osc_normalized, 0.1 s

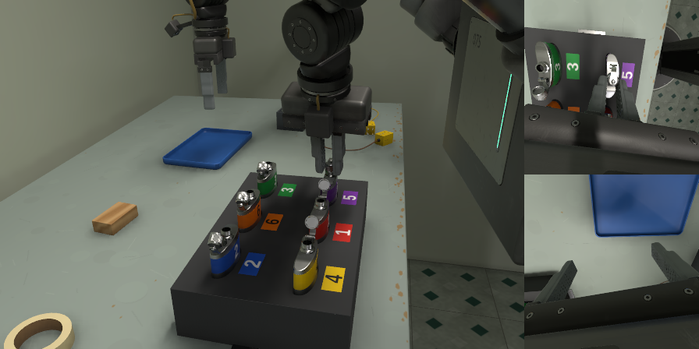R 563 -288 154, 0 0 -100, 0 -100 0, 110. L 331 -3 127, -6 -25 -97, -96 27 -1, 15. Camera 337 614 396, 14 -90 -42, -99 -13 -4

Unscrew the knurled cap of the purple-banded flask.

[0.000, 0.000, 0.000, 0.000, 0.000, 0.000, -1.00, -0.012, -0.005, 0.000, 0.001, -0.006, 0.358, 0.81]
